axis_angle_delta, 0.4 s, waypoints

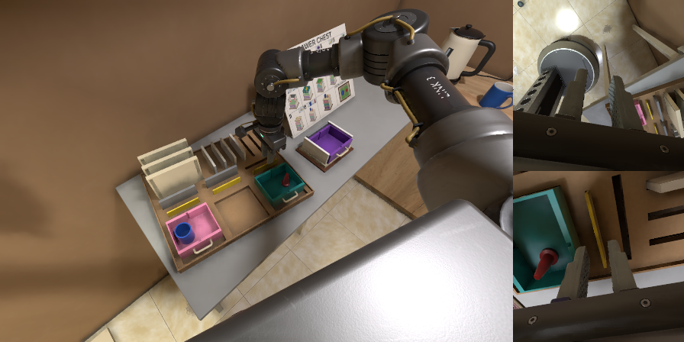R 548 -270 75, -1 0 -100, 99 12 -1, 22. L 400 385 347, 0 0 -100, 87 -50 0, 26. Base. Camera 118 -31 640, 55 -26 -79, -42 -91 0

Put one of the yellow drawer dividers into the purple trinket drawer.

right position: 0.1 0.0 -4.1; rotation: -0.30 -0.62 0.72 0.7
left position: 0.0 0.0 0.0
base: 0.0 0.0 0.0
